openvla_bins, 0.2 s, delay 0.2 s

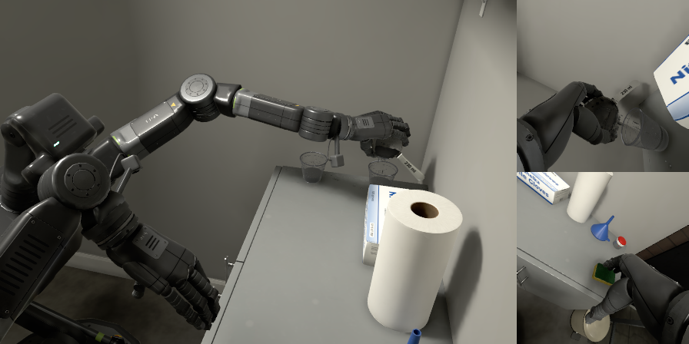R -122 187 599, 0 84 54, 97 14 -21, 96, tips 15 -12 123, 21 106 124, 4 106 125, -13 107 122, -28 104 102. L 329 -63 1036, 56 39 73, -82 38 43, 66, tips 17 -7 124, 21 -86 125, 4 -89 125, -13 -87 122, -27 -83 109. Camera 1427, 0 -84 -54

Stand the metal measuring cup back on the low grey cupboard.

128 128 128 128 128 128 255 128 128 128 128 128 128 128 128 128 128 128 128 128 128 128 129 126 128 120 126 131 136 128 129 129 128 128 128 128 128 128 128 128 128 128 128 128
